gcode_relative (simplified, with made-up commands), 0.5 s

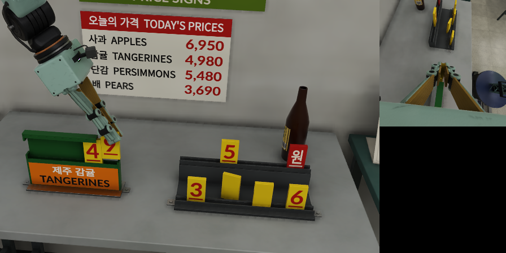R 761 -43 179, 0 -51 -86, -100 0 0, 9. Camera -213 -292 774, 87 5 -50, 7 -100 3

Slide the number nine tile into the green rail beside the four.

G91 G1 X-0.4 Y7.0 Z-11.6 A0.0 B0.0 C0.0 S0.2
